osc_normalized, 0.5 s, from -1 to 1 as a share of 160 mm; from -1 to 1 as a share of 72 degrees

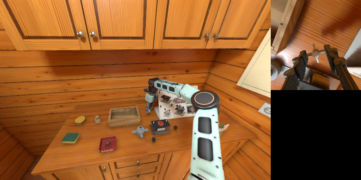R 652 53 110, 7 6 -100, 79 -62 1, 42. Base. Camera 11 140 661, 88 5 -48, 6 -100 0

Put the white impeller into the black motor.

[-0.574, -0.432, 0.139, 0.006, -0.001, -0.452, 0.53, 0.000, 0.000, 0.000]
